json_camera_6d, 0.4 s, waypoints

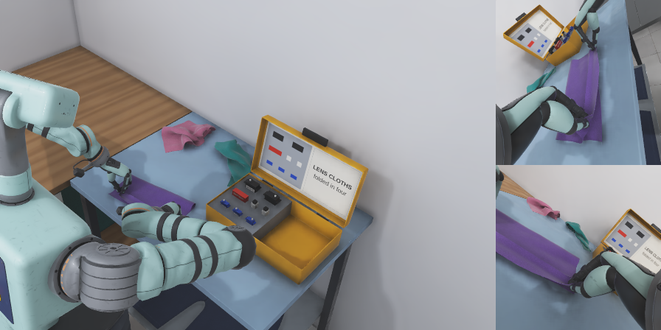R -217 160 1468, -1 52 85, 68 -62 39, 0, tips 11 37 104, 18 39 105, 3 39 106. L -380 73 1559, -6 76 65, -100 1 -10, 0, tips 13 -33 105, 18 -43 106, 4 -40 106. Base. Camera 1910, 6 -76 -65
{"right": {"position": [-0.217, 0.160, 1.468], "rotation": [-0.734, -0.585, 0.344, 0.679, -0.623, 0.389], "gripper": 0.000, "thumb": [0.011, 0.037, 0.104], "index": [0.018, 0.039, 0.105], "middle": [0.003, 0.039, 0.106]}, "left": {"position": [-0.380, 0.073, 1.559], "rotation": [0.076, 0.655, -0.752, -0.995, 0.006, -0.095], "gripper": 0.000, "thumb": [0.013, -0.033, 0.105], "index": [0.018, -0.043, 0.106], "middle": [0.004, -0.040, 0.106]}, "base": [0.000, 0.000, 0.000]}

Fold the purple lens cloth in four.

{"right": {"position": [-0.216, 0.161, 1.468], "rotation": [-0.734, -0.585, 0.345, 0.679, -0.623, 0.389], "gripper": 0.013, "thumb": [0.013, 0.022, 0.105], "index": [0.018, 0.052, 0.106], "middle": [0.003, 0.056, 0.106]}, "left": {"position": [-0.380, 0.073, 1.559], "rotation": [0.075, 0.655, -0.752, -0.996, 0.005, -0.095], "gripper": 0.017, "thumb": [0.013, -0.020, 0.104], "index": [0.018, -0.058, 0.105], "middle": [0.003, -0.056, 0.105]}, "base": [0.000, 0.000, 0.000]}
